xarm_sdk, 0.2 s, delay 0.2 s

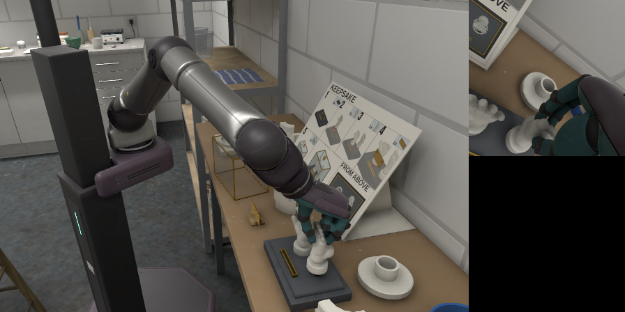R 66 -680 127, 1 -1 -100, 82 -58 1, 13, tips 15 30 124, 24 59 126, 6 58 126, -10 43 56, -22 42 51. Base. Camera -407 -959 562, 61 65 -45, 72 -69 -3
arm.set_servo_cartesian([65.6, -680.2, 127.4, 179.2, -0.1, 54.8])
arm.set_gripper_position(116)
arm.move_thumb(15.0, 30.0, 124.2)
arm.move_index(23.7, 58.5, 125.6)
arm.move_middle(6.0, 57.7, 125.6)
arm.move_ring(-9.7, 42.6, 55.7)
arm.move_little(-21.9, 41.7, 50.5)
base.move(0.0, 0.0, 0.0)

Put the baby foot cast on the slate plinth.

arm.set_servo_cartesian([64.9, -680.9, 124.0, 178.3, 0.5, 54.3])
arm.set_gripper_position(0)
arm.move_thumb(17.4, 50.8, 116.7)
arm.move_index(21.6, 47.0, 121.5)
arm.move_middle(5.6, 47.9, 120.4)
arm.move_ring(-9.9, 42.0, 55.9)
arm.move_little(-21.6, 41.7, 50.5)
